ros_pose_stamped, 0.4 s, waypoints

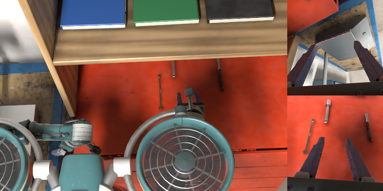R 462 -294 102, 79 0 -61, 0 -100 0, 45. L 331 128 71, 27 46 -85, -90 43 -5, 80. Camera -237 -190 1409, 48 3 -88, -3 -100 -5
right_pose: {position: {x: 0.4622, y: -0.2943, z: 0.1015}, orientation: {x: -0.899, y: 0.000, z: -0.439, w: 0.001}}
right_gripper: {position: 0.0450}
left_pose: {position: {x: 0.3312, y: 0.1279, z: 0.0707}, orientation: {x: -0.518, y: 0.809, z: 0.125, w: 0.247}}
left_gripper: {position: 0.0800}

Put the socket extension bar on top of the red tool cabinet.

right_pose: {position: {x: 0.6198, y: -0.2586, z: 0.0605}, orientation: {x: -0.892, y: 0.008, z: -0.453, w: -0.002}}
left_pose: {position: {x: 0.3312, y: 0.1279, z: 0.0706}, orientation: {x: -0.518, y: 0.810, z: 0.125, w: 0.247}}
